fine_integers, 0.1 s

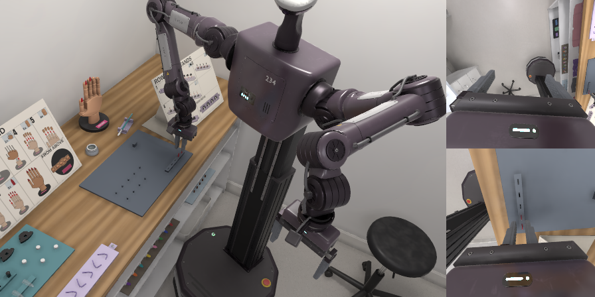R 122 -312 913, 0 0 -100, 33 -94 0, 18. L 472 412 1324, 0 0 -100, 0 -100 0, 110. Base. Camera 1032 569 2064, -60 -44 -66, -69 71 15
12189,-31164,91330,30956,5293,31,1766,47231,41173,132450,31401,8,-16,11000,0,0,0

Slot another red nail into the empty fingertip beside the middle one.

12206,-31240,91042,30959,5278,12,1766,47231,41177,132443,31401,8,-2,11000,0,-3,1
